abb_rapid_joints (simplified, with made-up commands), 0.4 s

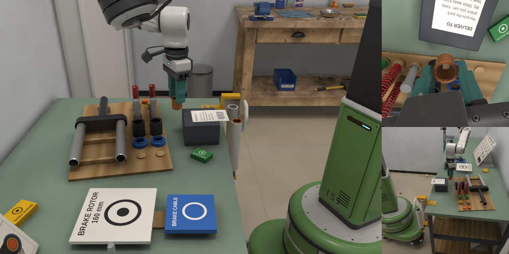R joints -2 77 117 118 -65 -74 54, 495 -263 145, 0 0 -100, -5 100 0, 38. Torso joints 597. Base. Camera 840 590 558, -36 -79 -49, -91 42 0
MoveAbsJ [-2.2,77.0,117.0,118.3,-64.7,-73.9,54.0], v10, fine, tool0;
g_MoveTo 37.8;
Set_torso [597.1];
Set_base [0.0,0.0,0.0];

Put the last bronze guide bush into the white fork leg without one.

MoveAbsJ [14.1,72.1,113.2,117.3,-63.1,-79.0,47.6], v300, fine, tool0;
g_MoveTo 27.8;
Set_torso [596.1];
